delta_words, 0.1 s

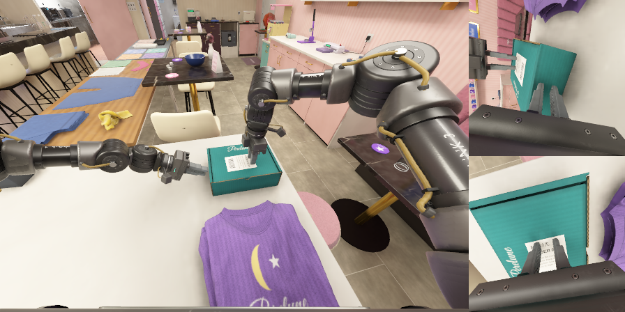R 68 443 429, -5 100 -1, 21 0 -98, 24. L -121 472 389, 85 50 16, -49 86 -10, 14. Base. Head 0 45. Camera 544, 0 71 71, 100 0 0

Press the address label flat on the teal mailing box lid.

R down 1 tipaway 0 L right 2 away 1 tipaway 0 B500500500 E500500
